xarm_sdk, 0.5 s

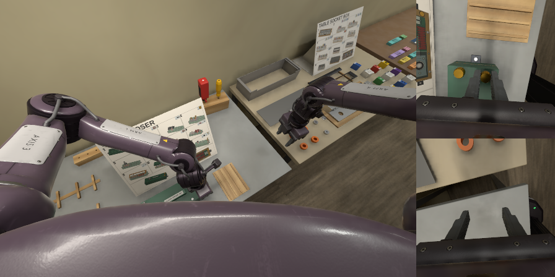R 495 -341 121, 0 0 -100, -93 -37 0, 58. L 290 15 87, 9 -17 -98, -86 -51 0, 17. Base. Head 0 60. Camera 123 -2 770, 50 0 -87, 0 -100 0
right.set_servo_cartesian([494.8, -341.3, 121.3, 179.8, 0.1, -68.5])
right.set_gripper_position(447)
left.set_servo_cartesian([290.0, 15.3, 87.4, 179.7, -11.0, -59.6])
left.set_gripper_position(134)
base.move(0.0, 0.0, 0.0)
head.move(0.0, 60.1)

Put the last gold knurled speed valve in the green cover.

right.set_servo_cartesian([494.9, -341.2, 121.4, 179.9, 0.2, -68.5])
left.set_servo_cartesian([289.7, 15.3, 77.4, 179.5, -11.0, -59.5])
left.set_gripper_position(211)
base.move(0.1, 0.1, 0.0)
head.move(0.0, 60.0)
